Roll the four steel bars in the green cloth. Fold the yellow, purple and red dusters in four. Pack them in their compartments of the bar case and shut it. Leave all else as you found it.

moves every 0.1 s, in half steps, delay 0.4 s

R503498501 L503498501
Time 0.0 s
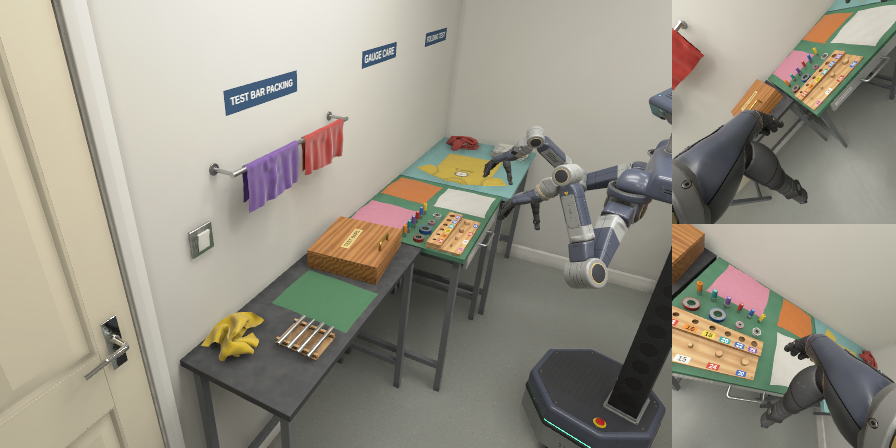C529 R677691712500600500429500571096t515488623i521606624m504606625r487607622l472604602e755689701 L661683601500600500571500430096t515512623i521394624m504394625r487393622l472396602e691694538

hold
L503502498502498499500
L504508495502496496500
L504516491500492493500
L505522488501490490500
L505528485505488488500
L505534485507484484500
L507540484506482483500
L511546484507480480500
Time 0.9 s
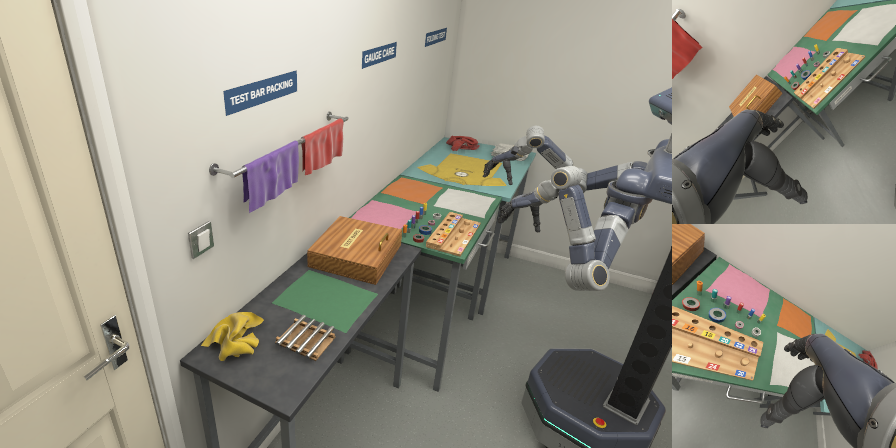C529 R677691712500600500429500571096t515488623i521606624m504606625r487607622l472604602e755689701 L662686600504600501574497433096t515512623i521394624m504394625r487393622l472396602e693695538

L515550482508476479500
L519554484509476476500
L521556488513474474500
L524558490513472471500e557544515
L527560495513472471500e561544520
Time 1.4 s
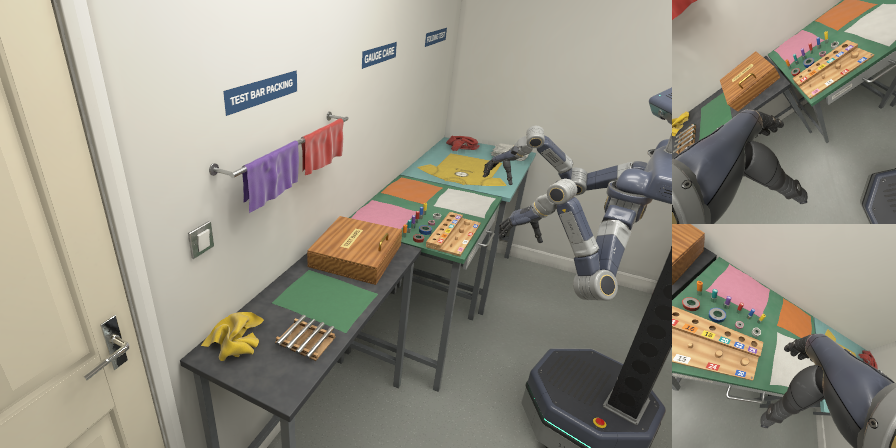C529 R677691712500600500429500571096t515488623i521606624m504606625r487607622l472604602e755689701 L664697596520597510583488445096t515512623i521394624m504394625r487393622l472396602e701704538

L532560502515470470500e562546531
L534558510517470469500e561548541
L535556516517470469500e560544551
L534550526518470468500e560542558
L532544535521470469500e556538567
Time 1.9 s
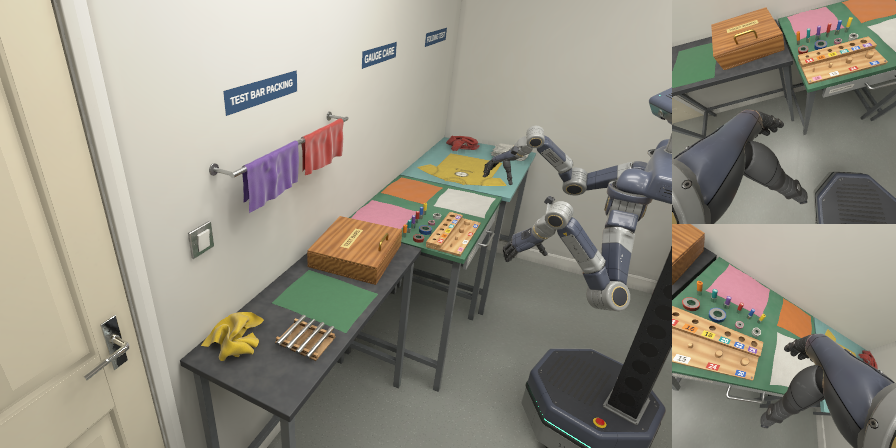C529 R677691712500600500429500571096t515488623i521606624m504606625r487607622l472604602e755689701 L670713594540587529589471465096t515512623i521394624m504394625r487393622l472396602e717717542

L530538543522472471500e551536575
L526528552523474472500e544530583
L521518560524474474500e537524590
L514510568524478477500e528518595
L510502576521488485500e516510595
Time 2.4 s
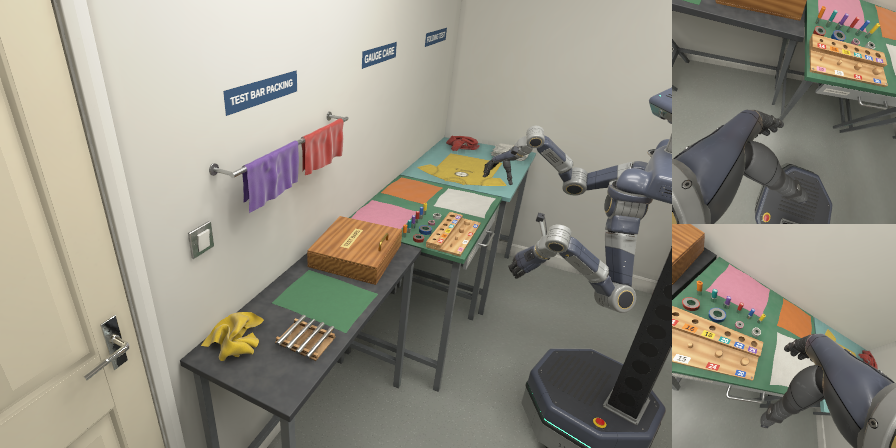C529 R677691712500600500429500571096t515488623i521606624m504606625r487607622l472604602e755689701 L679727602550565557585449483096t515512623i521394624m504394625r487393622l472396602e734729558

L504496574514498496500
L502494566505508509500e496500565
L504494554497518518500e491498547
L502496543494524525500e487498533
L502496538491526528500e485498525
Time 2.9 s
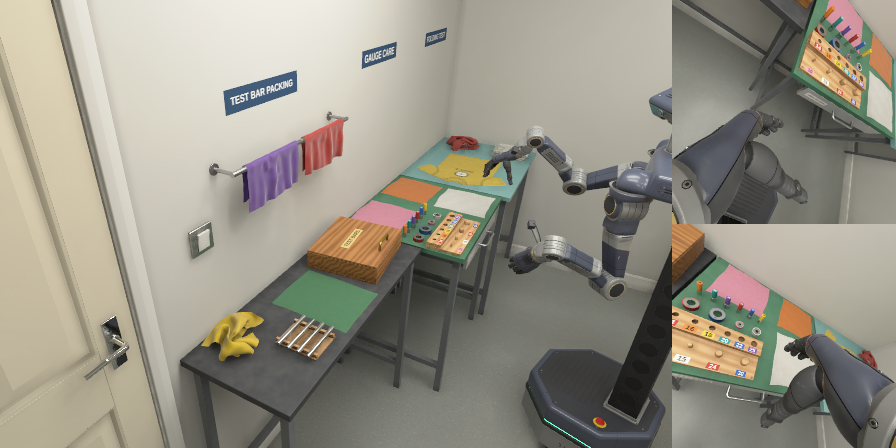C529 R677691712500600500429500571096t515488623i521606624m504606625r487607622l472604602e755689701 L683729621549539578576437485096t515512623i521394624m504394625r487393622l472396602e743735583

L501494534488526530500e484500521
L499492531486526531500e481498518
L495492526487526533500e479498515
L493490523487526533500e478498513
L491488519487524533500e477496511
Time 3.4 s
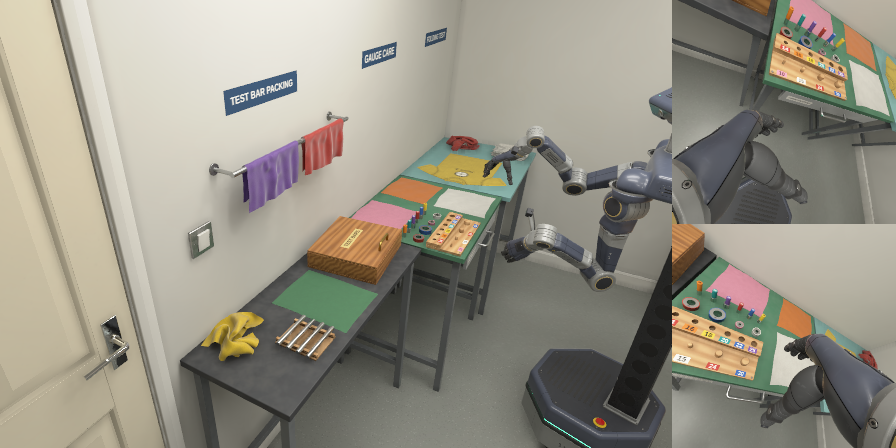C529 R677691712500600500429500571096t515488623i521606624m504606625r487607622l472604602e755689701 L683729634554553566583451472096t515512623i521394624m504394625r487393622l472396602e740735596

L490486518486524531500e476496510
L488486514486522531500e475496508
L485486511484520532500e475498505
L484484509484520532500e474496504
L484484505485518530500e474496504
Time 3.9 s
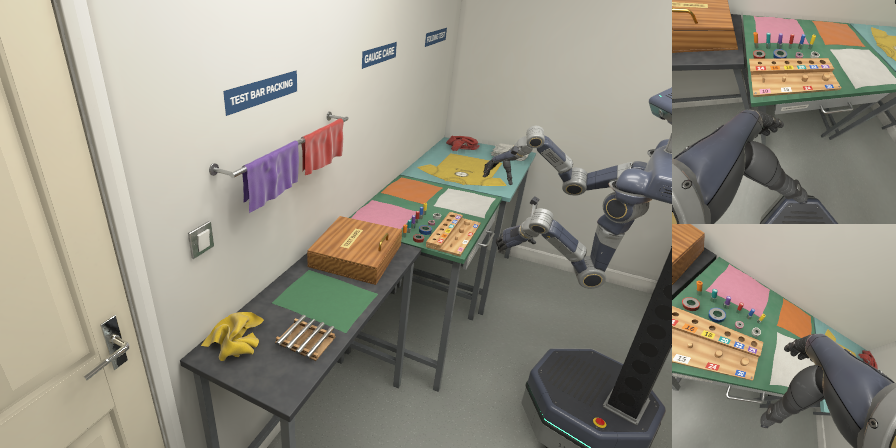C529 R677691712500600500429500571096t515488623i521606624m504606625r487607622l472604602e755689701 L680727640547576545586472456096t515512623i521394624m504394625r487393622l472396602e734734600

L485484502486516527500e475496501
L487484501485516525500e477496500
L487486501486514524500e478496499
R503500498 L488488500485514523500e480498498
L487488498487512521500e480496498
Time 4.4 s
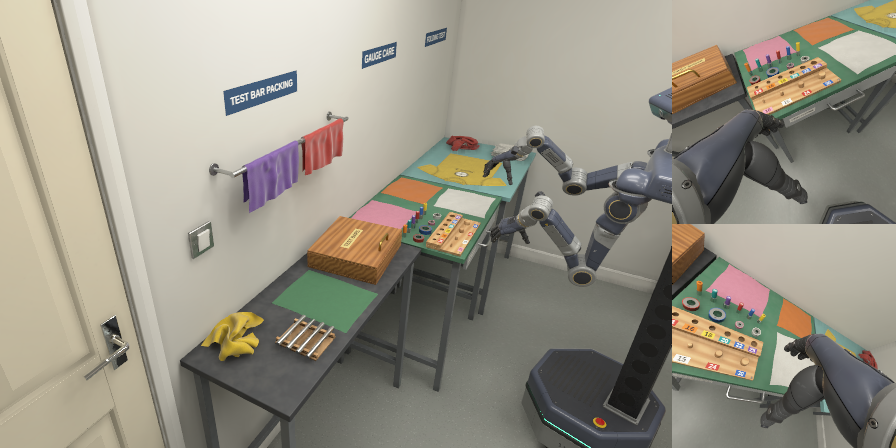C529 R677691712500600500429500571096t515488623i521606624m504606625r487607622l472604602e755689701 L674724642529592524582489443096t515512623i521394624m504394625r487393622l472396602e727733601

L489486497488510519500e483496498
L492488498490508515500e485496497
L492490498491508512500e486496496
L495492499493506511500e489498497
L497494499493504509500
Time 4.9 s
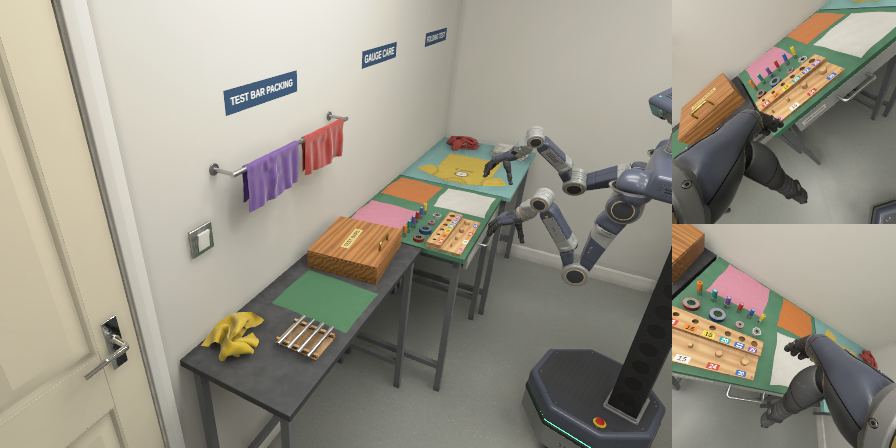C529 R677691712500600500429500571096t515488623i521606624m504606625r487607622l472604602e755689701 L669721641511599509575497434096t515512623i521394624m504394625r487393622l472396602e722733600

L499496498497502506500
L499496498498502504500
hold
hold
hold
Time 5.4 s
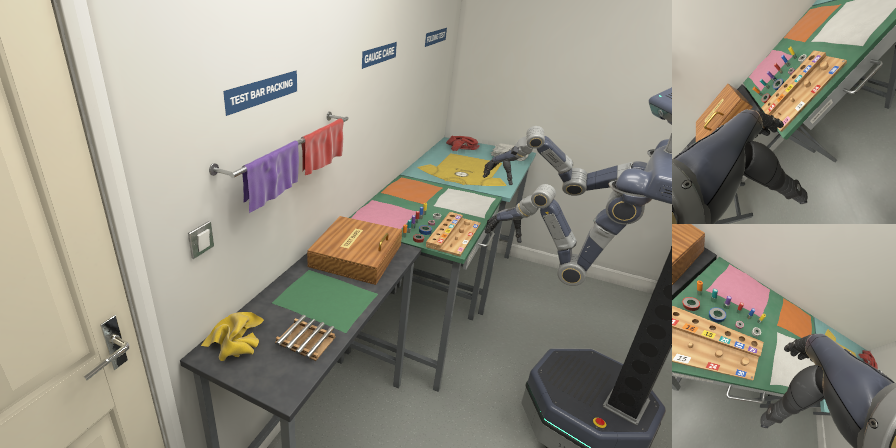C529 R677691711500600500429500571096t515488623i521606624m504606625r487607622l472604602e755689701 L667719640501600500571500430096t515512623i521394624m504394625r487393622l472396602e718732600

hold
hold
L504498500
L506498499
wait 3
B500501500
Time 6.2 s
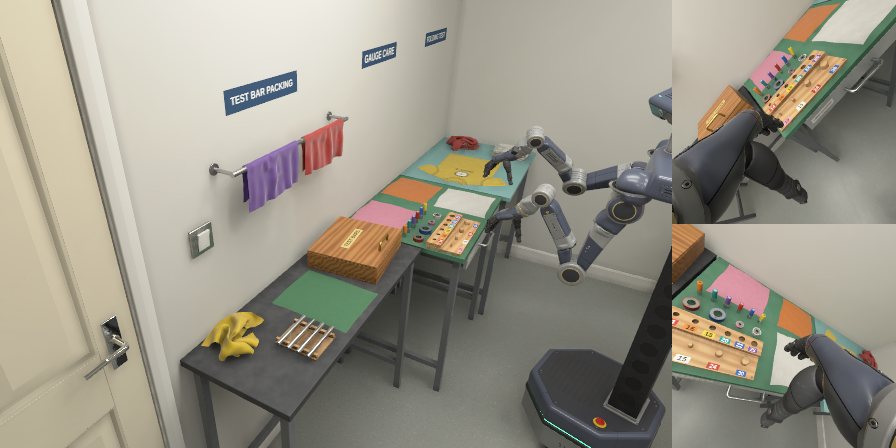C529 R677691712500600500429500571096t515488623i521606624m504606625r487607622l472604602e755689701 L667719640500600500571500429096t515512623i521394624m504394625r487393622l472396602e718732600

B502504501
B505509502
B507515503
B509520504
B511525505
B514530506
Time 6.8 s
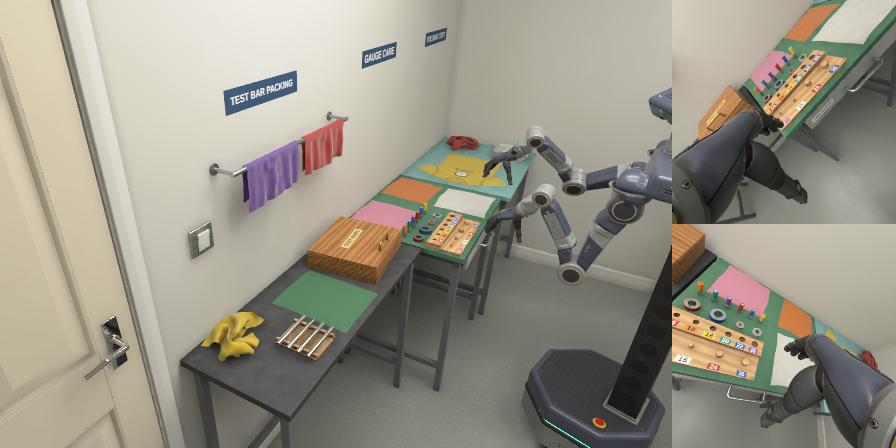C529 R676691711500600500429500571096t515488623i521606624m504606625r487607622l472604602e754689701 L666718640500600500571500430096t515512623i521394624m504394625r487393622l472396602e718732599

B516534507
B518538508
B520543508
B521547509
B523550510
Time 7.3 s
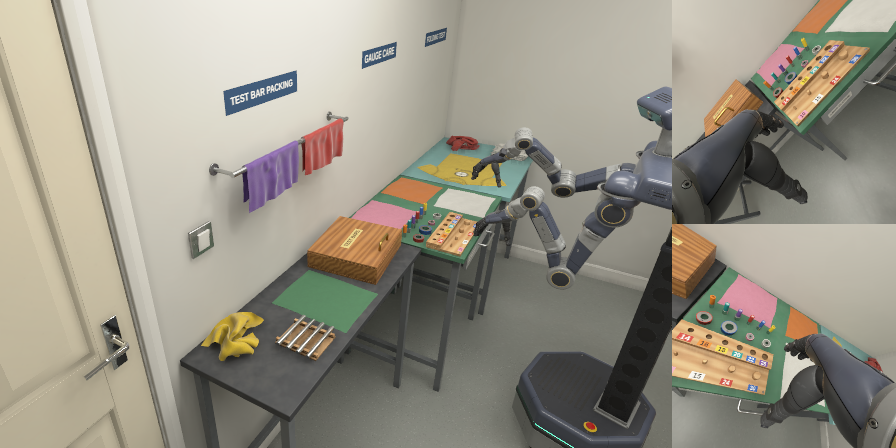C529 R660691704500600500428500569096t515488623i521606624m504606625r487607622l472604602e741689696 L652719632500600500572500431096t515512623i521394624m504394625r487393622l472396602e706732594

B524553511
R502498499 B526557512
B527560512
B528562512
B529563513
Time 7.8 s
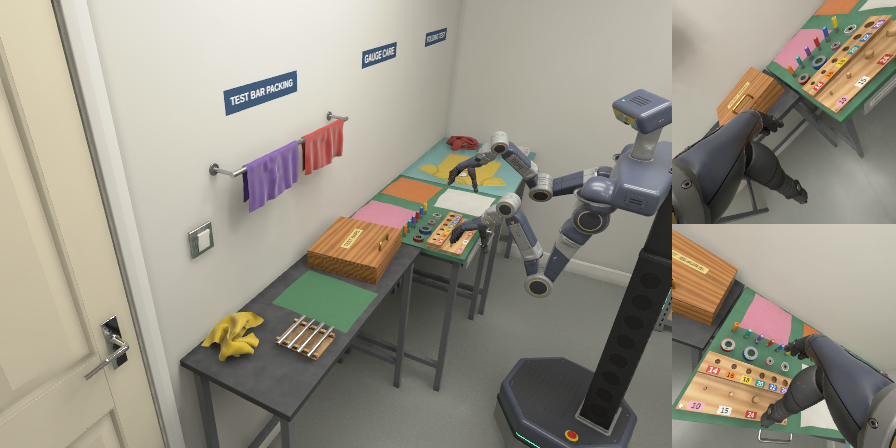C529 R628691688500600500425500566096t515488623i521606624m504606625r487607622l472604602e707689682 L622719616500600500575500434096t515512623i521394624m504394625r487393622l472396602e676732579

B530565513
B530566513
B530567513
B531567514
B531567514
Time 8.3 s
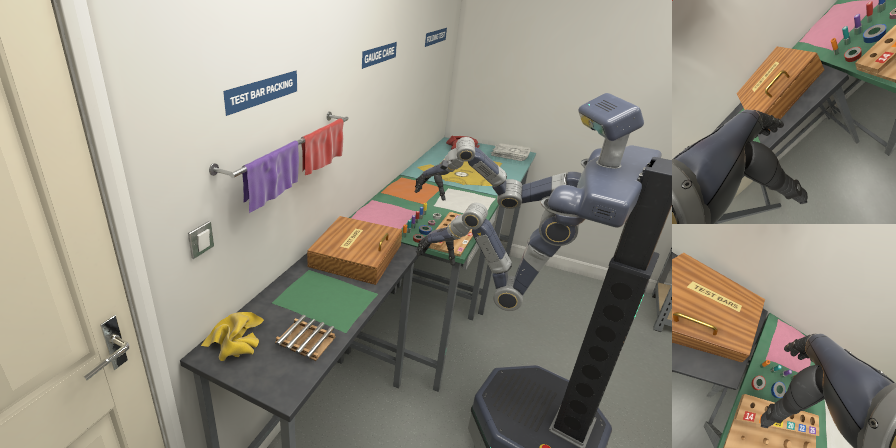C529 R593691669500600500422500563096t515488623i521606624m504606625r487607622l472604602e676689668 L591719596500600500578500437096t515512623i521394624m504394625r487393622l472396602e649732564

B530566513
B529565513
B529564513
B528562512
B527560512
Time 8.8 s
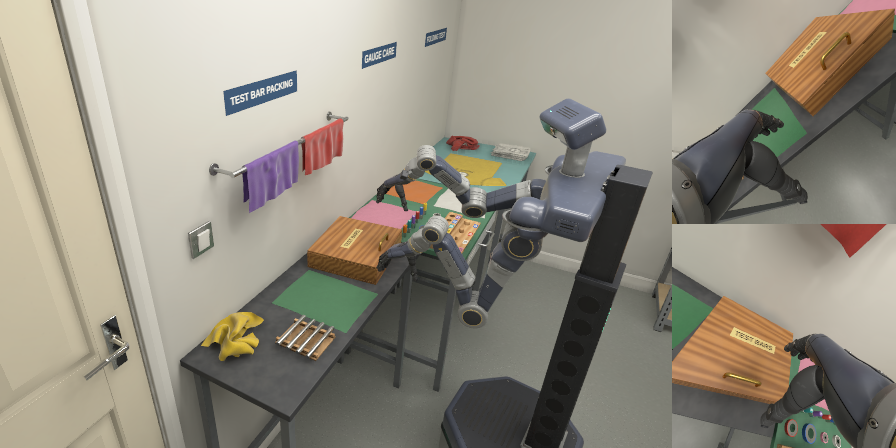C529 R553691644500600500419500559096t515488623i521606624m504606625r487607622l472604602e636689648 L554719572500600500581500441096t515512623i521394624m504394625r487393622l472396602e615732542

B526558512
B525555511
B524551510
B522547510
B520544509
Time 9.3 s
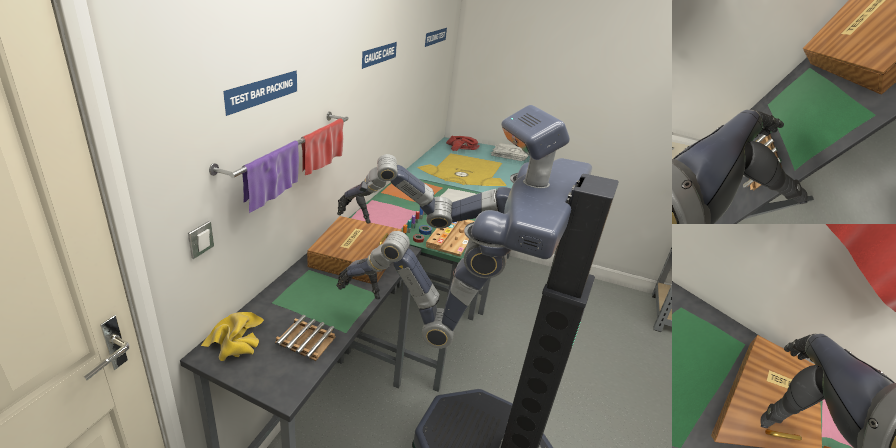C529 R517691619500600500417500555096t515488623i521606624m504606625r487607622l472604602e599689627 L521719547500600500584500445096t515512623i521394624m504394625r487393622l472396602e583732520

B519540508
B517535507
B514531506
B512526505
B510521504
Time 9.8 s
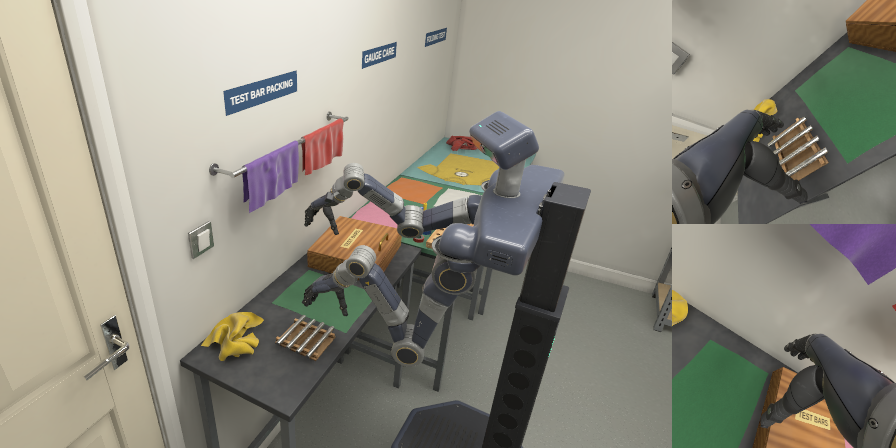C529 R489691598500600500415500552096t515488623i521606624m504606625r487607622l472604602e570689609 L497719527500600500585500448096t515512623i521394624m504394625r487393622l472396602e558732501

B507516503
B505511502
B503506501
hold
hold
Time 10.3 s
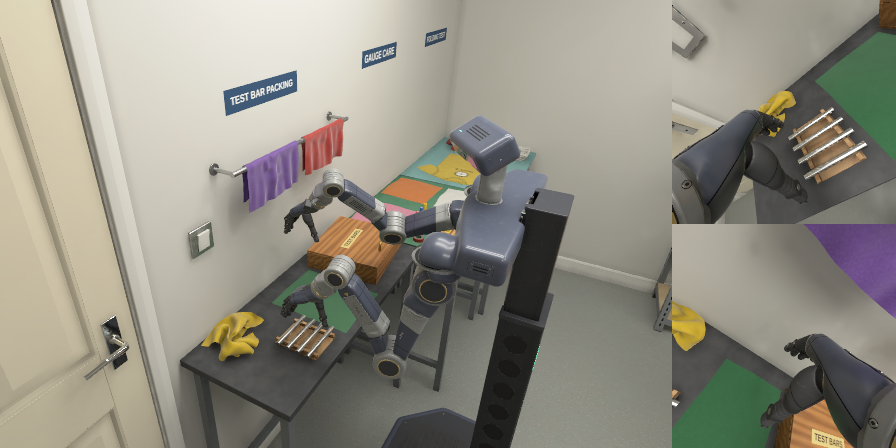C529 R474691587500600500414500550096t515488623i521606624m504606625r487607622l472604602e554689598 L483719515500600500587500450096t515512623i521394624m504394625r487393622l472396602e544732490

hold
hold
hold
hold
hold
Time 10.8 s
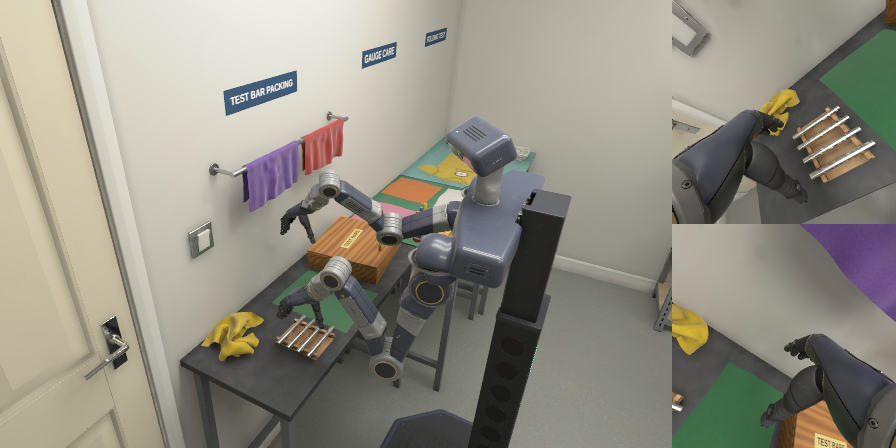C529 R473691585500600500413500550096t515488623i521606624m504606625r487607622l472604602e551689595 L482719513500600500587500450096t515512623i521394624m504394625r487393622l472396602e541732488

hold
R522500506501500502500t500503501i500498501m500499500r500499500l500499500
R539502512503498505500t500509502i500496501m500497500r500497500l500498501
R557506518504496507500t500505501i500498501m500499500
R569508522503496510500t500516503i500491502m500493500r500496500l500497502
R581510527503496510500t500501500i500498500m500499500r500497500
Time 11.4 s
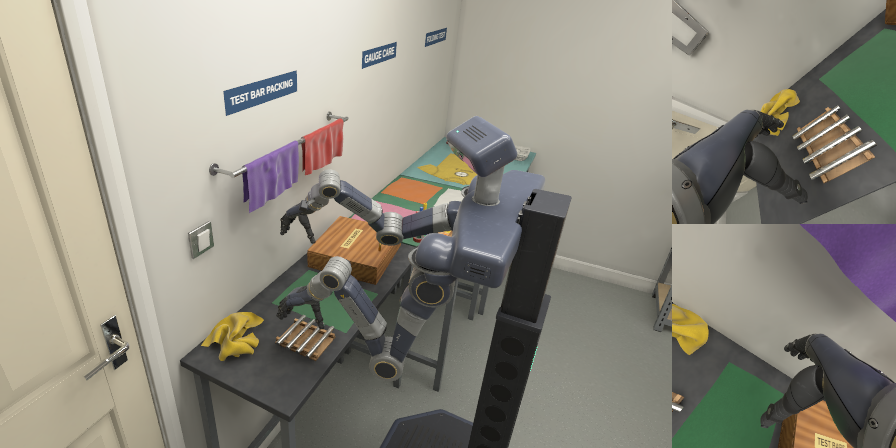C529 R472691585500600500413500550096t515488623i521606624m504606625r487607622l472604602e551689595 L481719513500600500587500450096t515512623i521394624m504394625r487393622l472396602e541732488

R587512530506496510500t500508501i500495501m500498500r500495500l500496502
R588512532506496510500t500495498i500500499m500497500r500497500l500499500
R588514534506496510500t500504500i500497500r500495500l500497502
R586516535506494510500t500497499i500500499r500497500l500501500
R584516536506494510500t500502500i500499500r500495500l500496502
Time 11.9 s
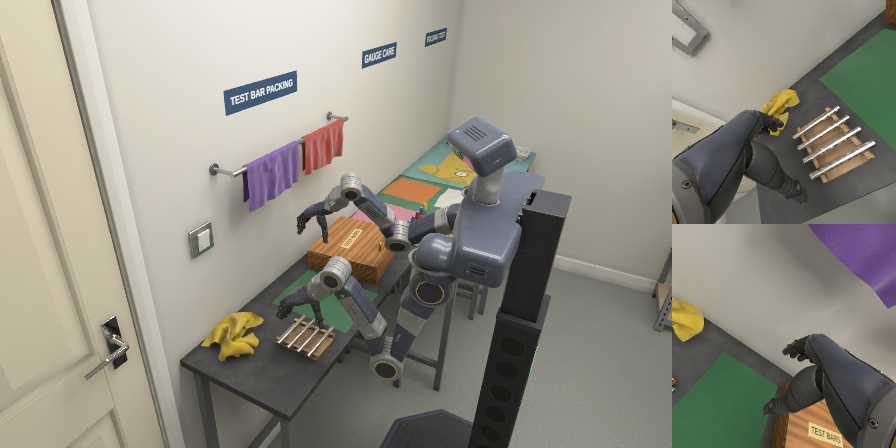C529 R487693590493600503412492547083t515501626i521597626m504601625r488602622l472601604e560701601 L481719513500600500587500450096t515512623i521394624m504394625r487393622l472396602e541732488

R583516539506496510500t500515500i500493501m500495500e583550502
R582518540506496510500t500502499i500496500r500495500l501497501e588548492
R580518541506494510500t500500499m500495500l501498501
R580518541506494510500t500498499i500499499m500495500r500495500l500494502
R578520542507498512500i500497500m500495500r500496500
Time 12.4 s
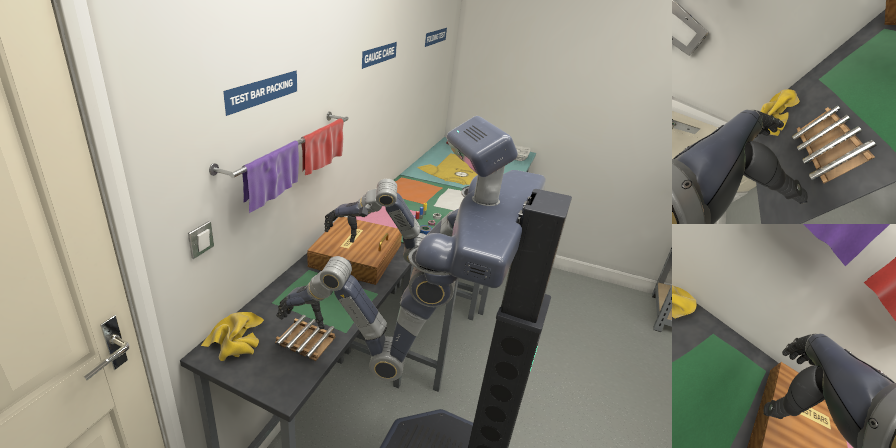C529 R510697600481598508412479543082t515500625i521596626m504598625r488595622l472598606e580717605 L481719513500600500587500450096t515512623i521394624m504394625r487393622l472396602e541732488

R576522543506500515500t500505500i500496500m500495500r500495500l500493501
R576522546507500517500i500495500m500495500r500496500
R576524546507500517500t500505500m500495500r500495500l500495500
R574526547507500517500t500504500i500496500m500495500r500496500l500497500
R572528551509500516500t500504500i500495500m500495500r500495500l500496500
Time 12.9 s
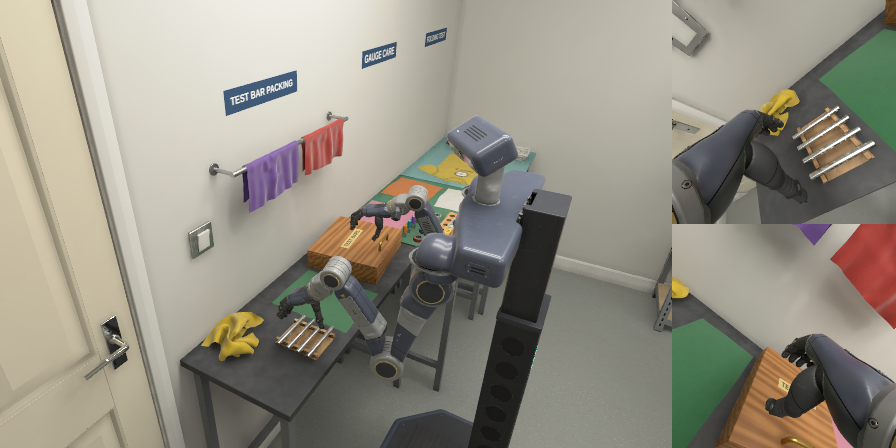C529 R531702612470594513413467537069t515506624i521590625m504590625r488588622l472590609e605730596 L481719513500600500587500450096t515512623i521394624m504394625r487393622l472396602e541732488

R566526549508500514500t500504500i500495500m500495500
R558524543505500513500t500504500i500495500m500495500r500496500l500497500
R546520535504500511500i500498500m500499500
R536514525505500509500t501514498i500492499m500496499
R519508512t500504500i500497500m500498500
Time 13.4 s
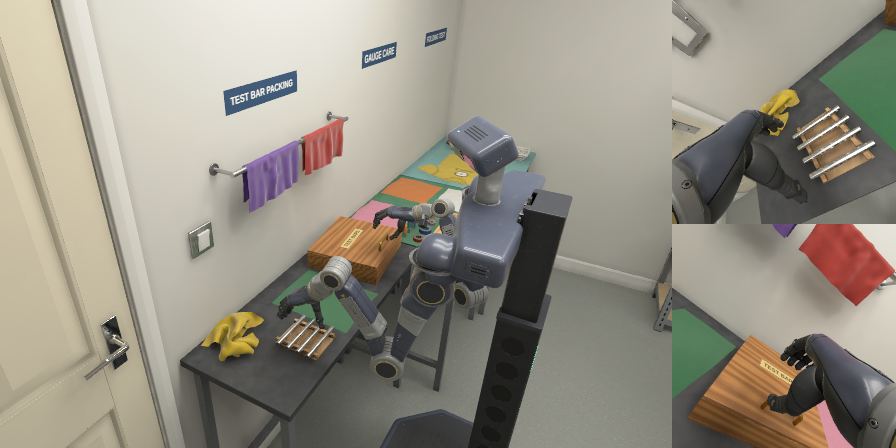C529 R550708625455587519420451535055t515512624i521583626m504582625r488582622l472583609e618735565 L482719513500600500587500450096t515512623i521394624m504394625r487393622l472396602e541732488

R506502503t501513498i500492499m500495499
Rt499493501i500503500m500501500
Ri500503500
hold
hold
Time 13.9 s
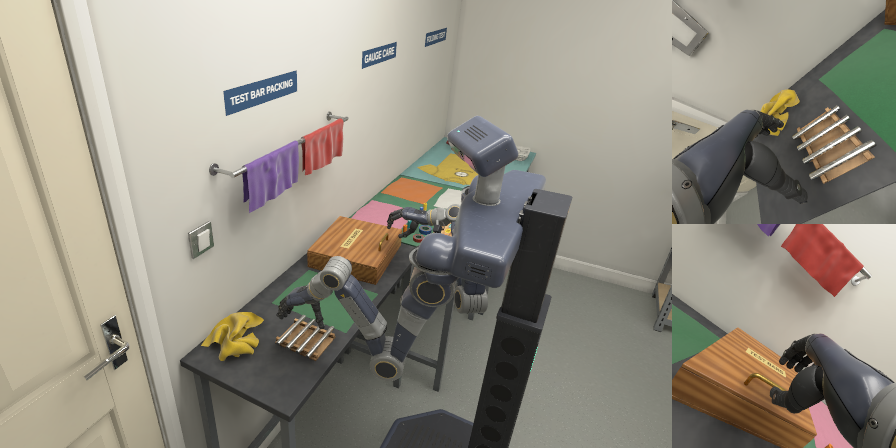C529 R561713634447582523425442532037t516523623i521575625m504577625r488578622l472580609e616734558 L481719513500600500587500450096t515512623i521394624m504394625r487393622l472396602e541732488

hold
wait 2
R498502504t500501500i500499500m500499500r500499500l500499500
R490508511t500503500i500497500m500497500r500497500l500497500
R484514516t501508499m500499500
R481518518t500503500m500498500r500497500l500496500
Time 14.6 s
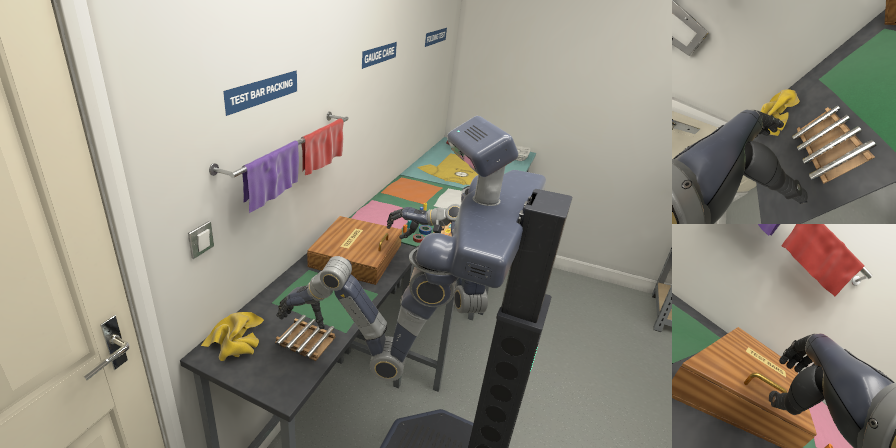C529 R561713634447582523425443532046t515517624i521577625m504577625r488578622l472580609e616734558 L481719513500600500587500450096t515512623i521394624m504394625r487393622l472396602e541732488

R479522519t500505499i500498500r500497500
R479524519t501515497i500492499m500495500r500496500l500497500
R480528517t500499500i500499500m500499500
R479530512t501510498i500494499m500497499
R482530508t499493502i500501501m500498501
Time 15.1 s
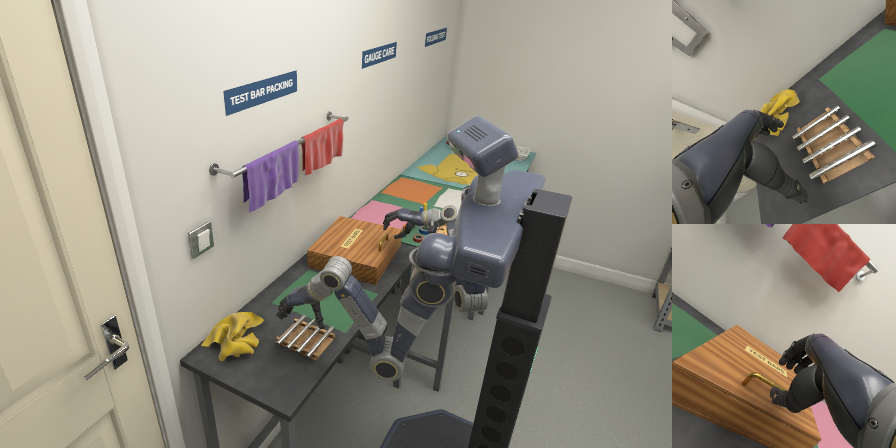C529 R556717638447582522425443532037t515522624i521574625m504575625r488574622l472575609e617735561 L481719513500600500587500450096t515512623i521394624m504394625r487393622l472396602e541732488

R485528506m500498501l500499500
R489524504
R491518501
R496508500
R500502500
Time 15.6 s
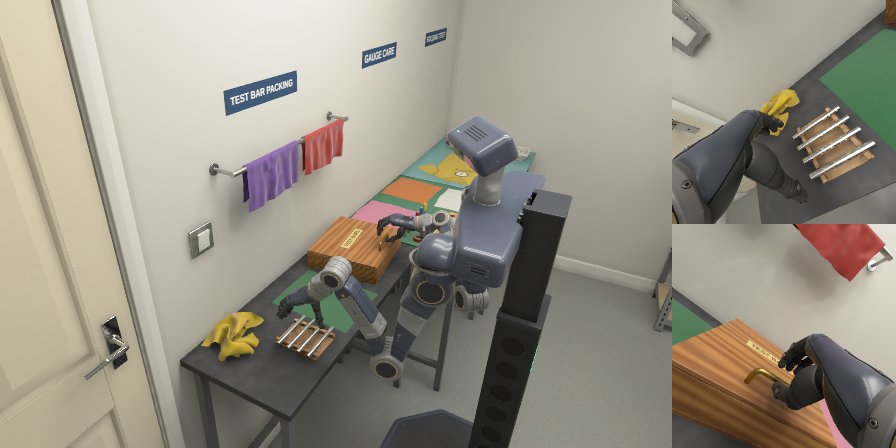C529 R551725642447582522425443532029t515526624i521570625m504571625r488571622l472574609e618735560 L481719513500600500587500450096t515512623i521394624m504394625r487393622l472396602e541732488

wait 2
Rt500506500i500494500m500495500r500495500l500495500
hold
Rt500506500i500494500m500494500r500495500l500495500
Rt500505500i500494500m500494500r500495500l500495500
Rt500505500i500494500m500494500r500495500l500495500
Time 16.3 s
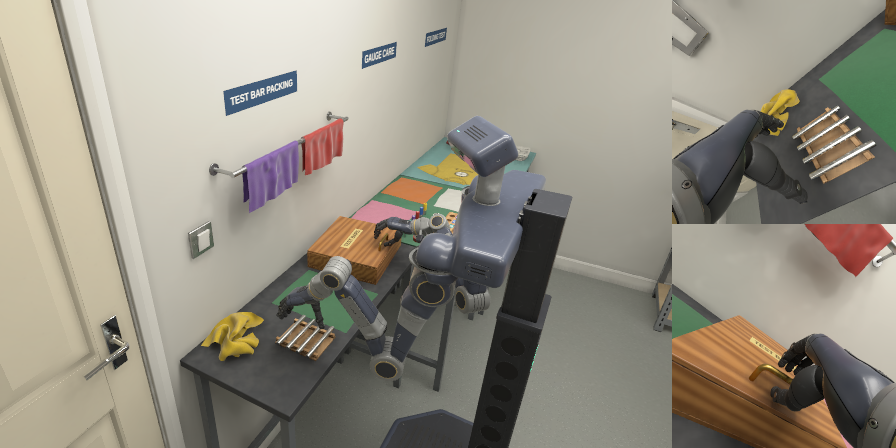C529 R549728642447582523425443532032t515523625i521570626m504570626r488571622l472573609e618734560 L481719513500600500587500450096t515512623i521394624m504394625r487393622l472396602e541732488

Rt500505500i500494500m500494500r500495500l501495500
Rt500505500i500494500m500494500r500495500l501495500
Rt500505500i500494500m500494500r500495500l500495500
Rt500505500i500493500m500494500r500495500l500496500
Rt500502499i500497499m500499499r500493500l500494500
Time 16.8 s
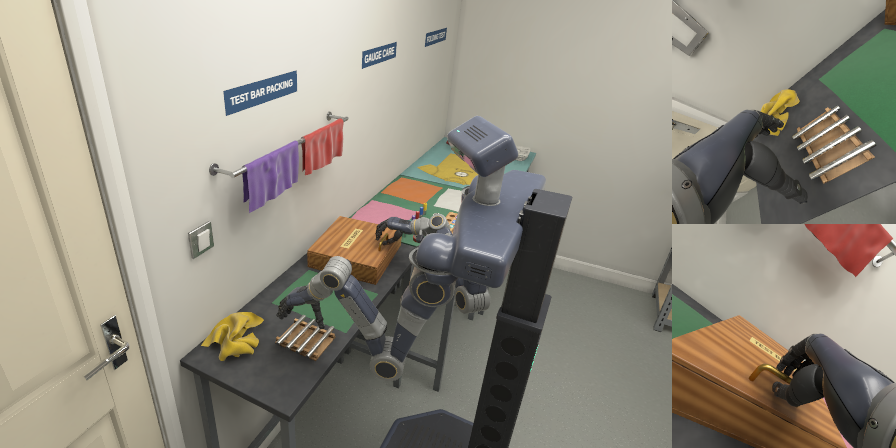C529 R549728642447582523425443532014t515532625i521561626m504561626r488563622l472565609e618734560 L481719513500600500587500450096t515512623i521394624m504394625r487393622l472396602e541732488

Rt501506498i500497498m500500499r500492500l500492500
Rt501513495i500495497m500499498
Rt502519492i499492496m500496498
Rt502519492r500496498
Rt502518493l501497499
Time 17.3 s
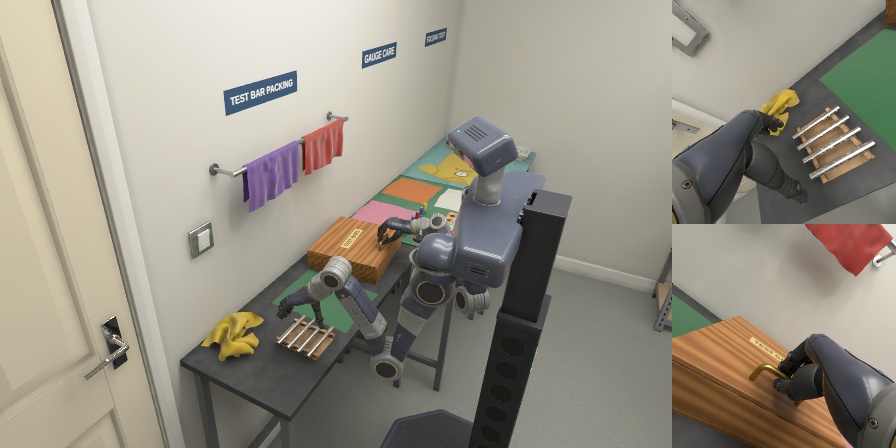C529 R549728642447582523425443533001t515537625i521552626m504553626r488555622l472557609e618734560 L481719513500600500587500450096t515512623i521394624m504394625r487393622l472396602e541732488

hold
hold
R502496499
hold
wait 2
R502494499
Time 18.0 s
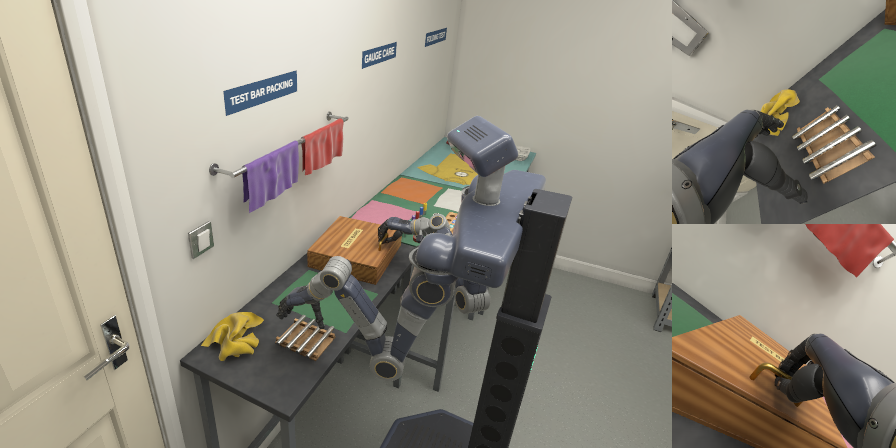C529 R549728642447582523424443532000t515540624i520550624m504550623r487549622l471553610e618734560 L481719513500600500587500450096t515512623i521394624m504394625r487393622l472396602e541732488

R500488500497502499500
R498480501495502496500
R497474502497502495500
R496470500497500495500
R494468501496500493500
R492466502494500494500
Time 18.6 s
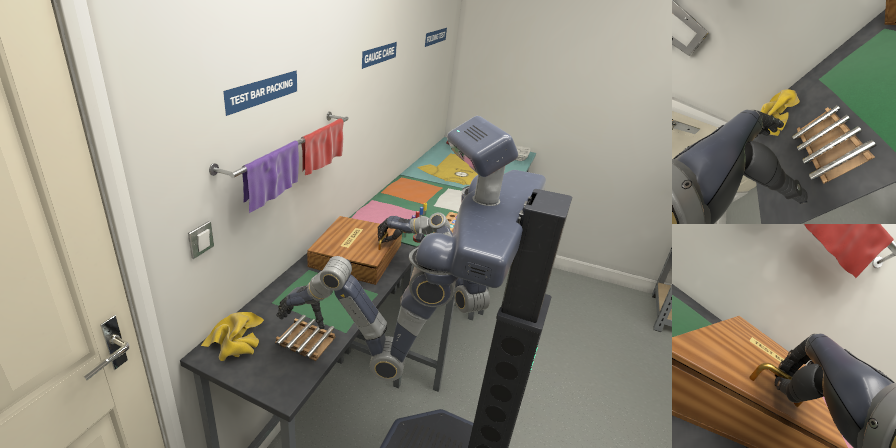C529 R549725642449583522424444533000t515539624i520550624m504550623r487549622l471553610e618735562 L481719513500600500587500450096t515512623i521394624m504394625r487393622l472396602e541732488

R492464502494502494500
R490464503496502493500
R489464504496500493500l502496499
R489464504495500491500t502517494
R489464504495502491500
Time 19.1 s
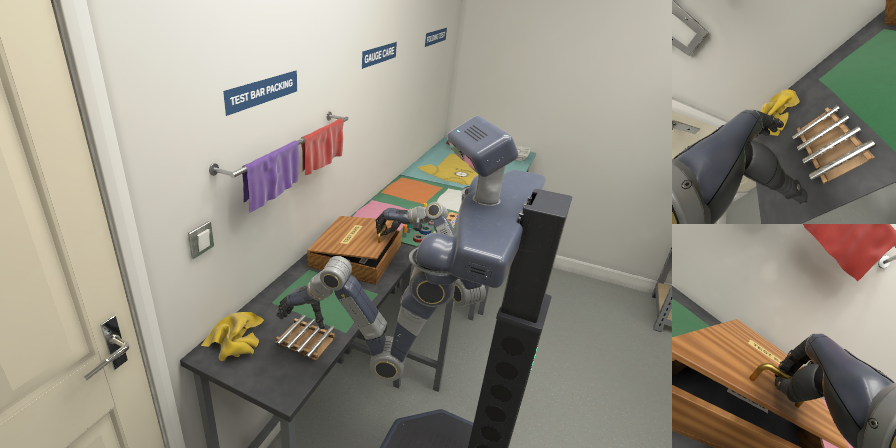C529 R547718643453586519421450534000t515540624i520550624m504550623r487549622l471553610e617735571 L482719514500600500587500450096t515512623i521394624m504394625r487393622l472396602e541732488

R489466504496502493500e494486561
R489468504497502495500i500493497m500499500
R490474503497502495500
R492478502496502498500
R497486502497502499500
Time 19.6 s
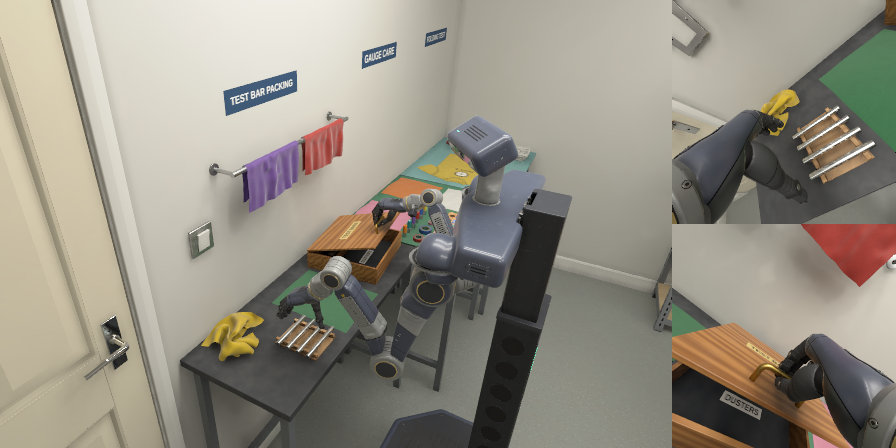C529 R544709644461590517417457535000t515540624i520550624m504550623r487549622l471553610e614734587 L481719514500600500587500450096t515512623i521394624m504394625r487393622l472396602e541732488

R502494499l502495498
R503496498r501498499
Ri499492497
L502498499t500499500i500501500r500501500
R501496497500502500500 L504496507504502500500m500501500
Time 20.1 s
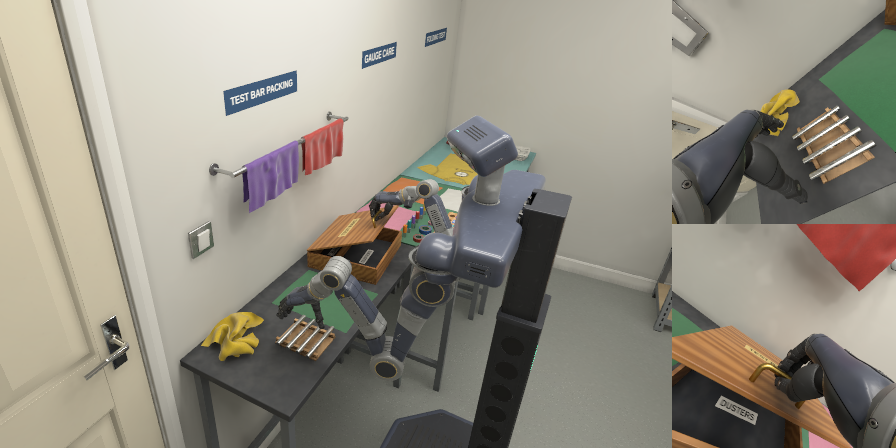C529 R541705646464592515415461537000t515540624i521550624m504549623r487549622l472553610e613730598 L481719514500600500587500450096t515512623i521394624m504394625r487393622l472396602e541732488

L506492515511504498500t500498501i500502501m500502500r500502500l500501501
R499492498499502498500t503518493 L510488524517504497500
R497490499r500498499 L509486532521504497500t500498501i500503501m500503500r500503500l500503501
R497488499499500498500 L512486537524506497500l500502501
R496488498499500498500 L514486540527508498500t500497501i500503500m500504500r500504500
R495486499498502497500 L514484543528508497500t500493502i500503501m500501500l500501501
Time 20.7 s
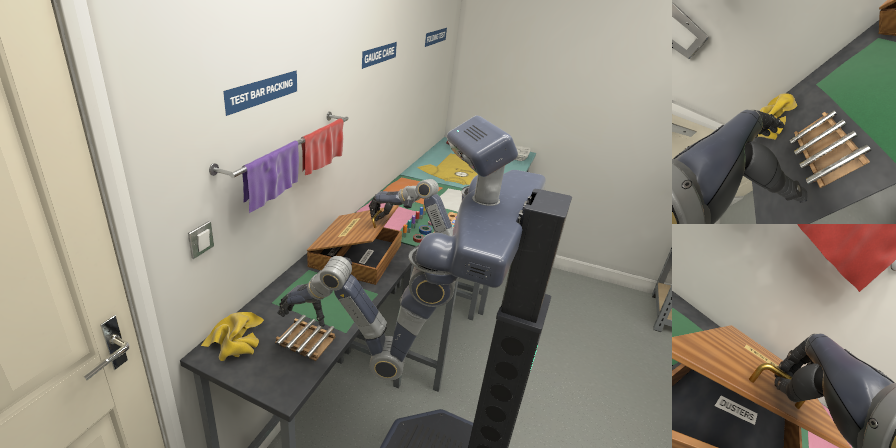C529 R541704646465592515415462537000t515539624i520549624m504549623r488549622l471553610e612730599 L482718516501600505586502449096t515510623i521396625m504395625r488395622l472396603e541732488

R494484501 L514482543528508497500t500497500i500503500m500503500r500503500l500499500
R492482502498502497500 L513484541526508496500t500493502i500504501r500502500l500503501
R492480502498502497500 L513484541526508496500t500483502i500509501m500505500r500503500l500504502
R490480503498502497500 L512484544528508497500t499500500i500499500m500501500
R490480503497502495500 L514484543528506497500t500493500i500503500m500503500r500504500l500501501
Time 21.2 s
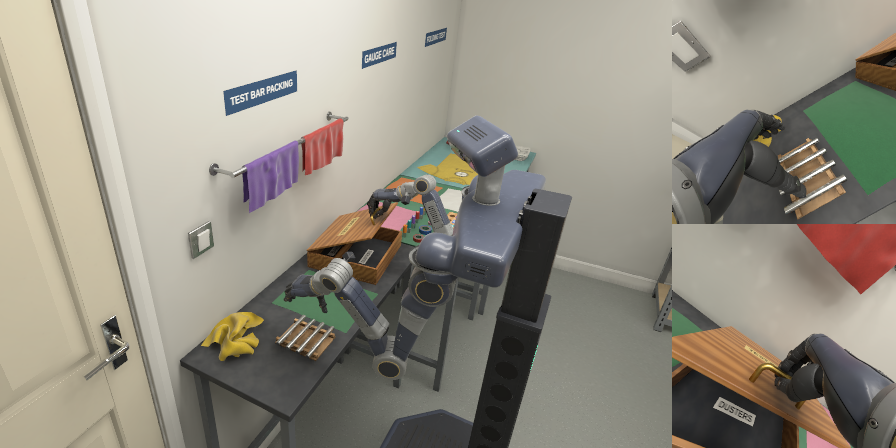C529 R540701646467593514414464537000t515540624i520549624m504549623r487549622l471553610e610727605 L486713530505595530582514444089t515504625i521401626m504399625r488400622l472399604e544732489

R488478503497502495500 L513486541527506495500t500509498i500497499m500503500
R488478503498502497500 L513486541528508497500t500504498i500500499m500505500r500504500l500502501
R486478504498500497500 L514484543528508497500t500504498i500500499
R486478504497502495500 L514484543526508496500t500499499i500502499m500504500r500504500l500502501
R484478505497502495500 L514486543526508496500t500496500i500504500l500502501
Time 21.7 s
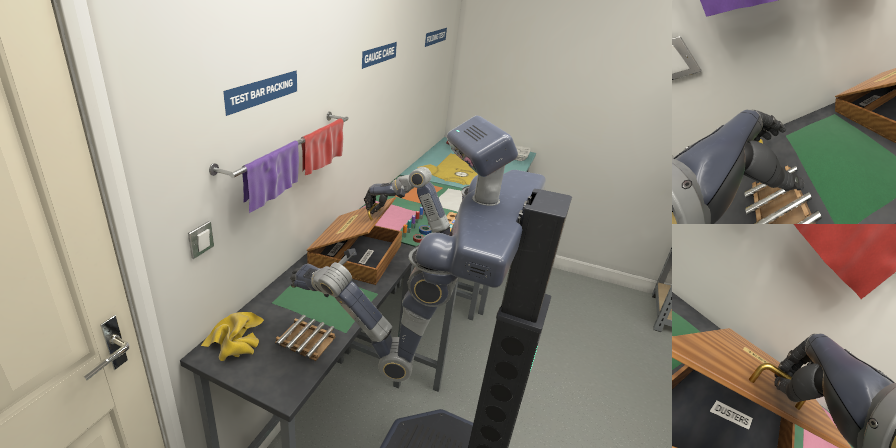C529 R537697647472595512413469538000t515540624i520549624m504549623r487549622l471553610e607724611 L489709542510586551579524444076t515496626i521406627m504403625r488404622l472404607e547733488

R484478505497502495500 L511486542528506497500t500493500m500502500r500503500l500503501
R484478505497502495500r500499500 L512486544528506497500t501480500i500509501m500506500r500502500
R484478505499502494500 L514486543528508497500t500496500i500504500m500504500r500503500l500503501
R484478505499502494500 L514486543528508497500i500503500r500503500
R484478505498502497500r501498499 L512486544527508498500t499501500m500502500r500504500l500504501
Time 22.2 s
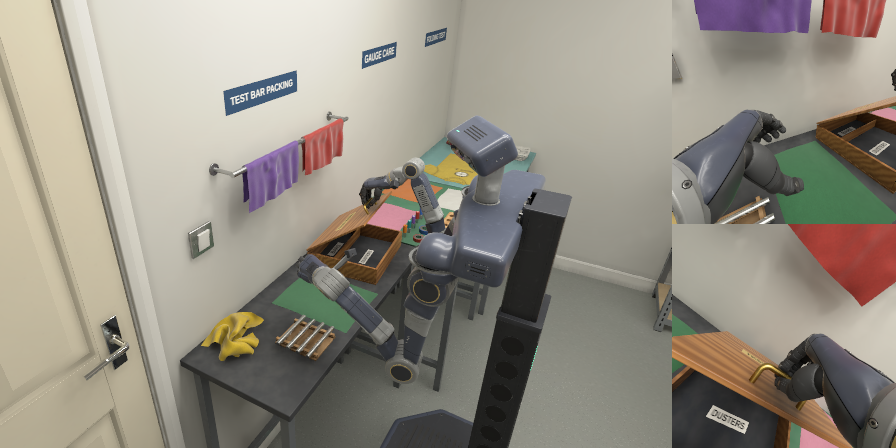C529 R533692649476597510411474538000t515540624i520549624m504549623r487549621l471553610e603717619 L492705555517570569576536445074t515498624i521408625m504409625r488409621l472407608e552734487

R486480504498502497500 L512486544527508498500t500501500i500501500
R486482504498502497500 L512486544527508495500t500495500r500504500l500504500
R486482504498502497500 L514486543527506495500t501483498i500508499m500505499
R488484503498502497500t503517494r500499500 L514484543528506497500t500498500i500503500m500505500r500504500l500503500
R489484502498502497500 L512486544528508497500t500501500i500500499m500501500
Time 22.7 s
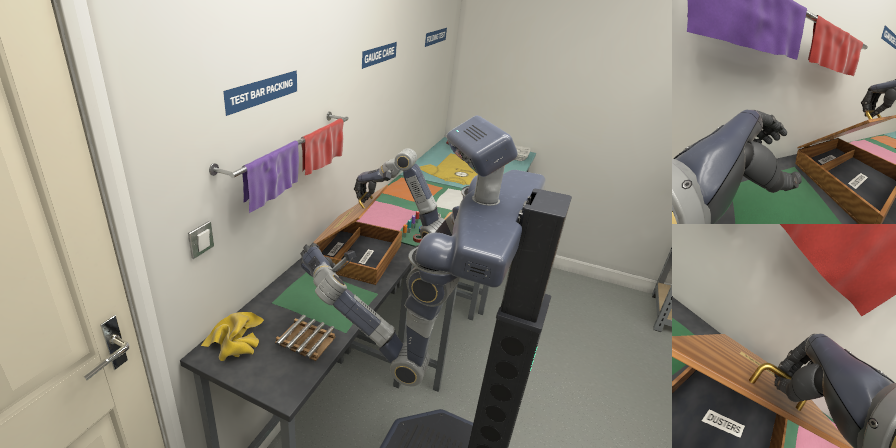C529 R528688651481598508410480539000t515540624i520549624m504549623r487549622l471553610e598710625 L495700569524550583573547450061t515490625i521414626m504414625r488414621l472412609e556735486

R489486502498502497500m500499500l503495498 L513486546528508497500i500502500m500503500r500503500l500503500
R489488502r500498499 L513486546527506495500
R493488500501502497500 L514486543526506496500t500499500i500504500m500504500r500503500l500502500
R495490499 L512488540524506497500t500495499m500500501l500502500
R495492499499500498500 L510490536521506497500t501487498i500505500m500502500r500503500l500502500
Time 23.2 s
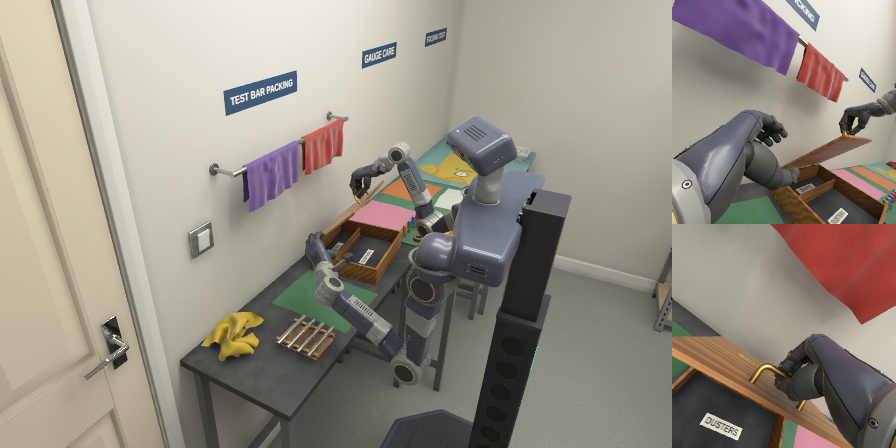C529 R524685653485599506409484539000t515540624i520550624m504549623r487549622l471553610e593704628 L498696582532526591571557458051t515484624i521417625m504418625r488419621l472417610e557735486

R496492498 L507490528518504499500t500497500i500502500m500501500
R499494498500502500500 L507490519515504498500t500490498i500507499m500505499
L505496509t499506501i500499500m500501500
hold
Li500497501
